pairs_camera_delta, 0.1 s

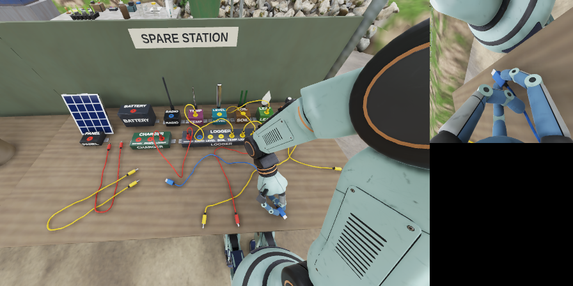R 225 232 499, 35 91 22, -34 -10 94, 21, tips 0 29 102, 14 -1 144, -13 0 144. Base. Head -3 54. Camera 581, 0 -58 -81

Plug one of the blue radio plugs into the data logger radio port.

position x=-29 y=-33 z=-18 rotation rx=+8.3 ry=-4.1 rz=-3.8 grip=-15 thumb thumb_x=+0 thumb_y=+0 thumb_z=-1 index index_x=-21 index_y=-2 index_z=-11 middle middle_x=+21 middle_y=-2 middle_z=-11 | base forward=+0 left=+0 turn_left=+0.0 | head pan=-0.1 tilt=-0.1
